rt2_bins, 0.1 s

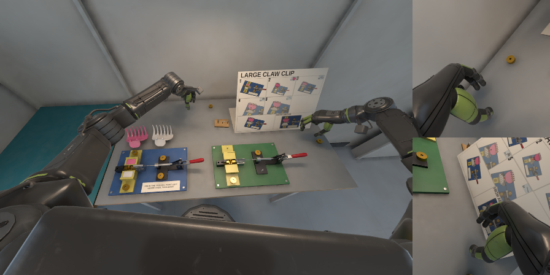R 526 -452 84, -1 0 -100, 57 82 0, 46, tips 15 17 124, 24 77 125, 6 77 125, -10 40 66, -22 39 60. L 659 142 86, 0 1 -100, -98 18 0, 45, tips 15 -17 125, 24 -77 126, 6 -76 125, -10 -40 66, -22 -39 60. Base. Head 5 56. Camera 95 5 611, 55 5 -83, 9 -100 0

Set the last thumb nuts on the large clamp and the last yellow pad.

0 128 127 128 128 128 128 134 128 128 128 128 128 128 128 128 128 128 128 128 128 128 128 128 128 128 128 128 128 136 128 128 128 128 128 128 128 128 128 128 128 128 128 128 128 142 124 120 128 128
